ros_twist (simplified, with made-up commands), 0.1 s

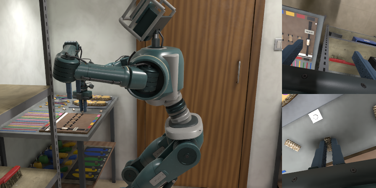R 497 -321 15, 0 0 -100, -98 21 0, 13. L 401 81 231, 0 0 -100, 0 100 0, 110. Base. Camera -73 1378 582, 12 -96 -26, -99 -12 0

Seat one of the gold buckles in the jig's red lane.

right_twist: {linear: {x: 0.001, y: 0.022, z: 0.090}, angular: {x: 0.00, y: 0.00, z: 0.09}}
right_gripper: {position: 0.009}
left_twist: {linear: {x: 0.000, y: 0.000, z: 0.000}, angular: {x: 0.00, y: 0.00, z: 0.00}}
left_gripper: {position: 0.110}
cmd_vel: {linear: {x: 0.000, y: 0.000}, angular: {z: 0.00}}
